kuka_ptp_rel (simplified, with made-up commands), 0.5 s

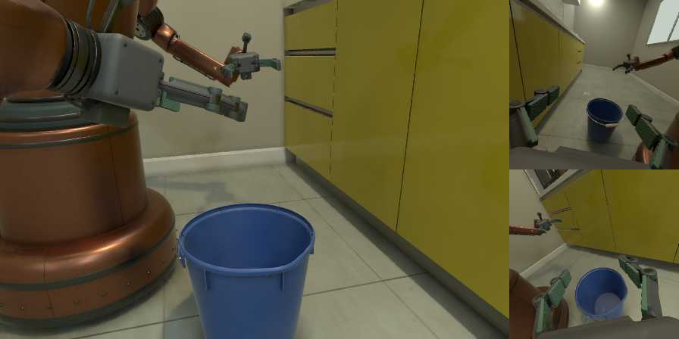R joints 41 57 -54 80 -32 54 -110, 593 -131 546, 0 94 -34, 100 -2 -5, 106. L joints -29 29 18 93 -41 70 -126, 348 409 565, 70 -70 -11, -71 -69 -11, 138. Torso joints 143. Camera 905 -503 612, -50 81 -32, 85 52 -3

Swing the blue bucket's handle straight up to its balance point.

R: PTP_REL {A1 10.83, A2 -3.28, A3 -12.85, A4 4.14, A5 -17.09, A6 -6.55, A7 5.47}
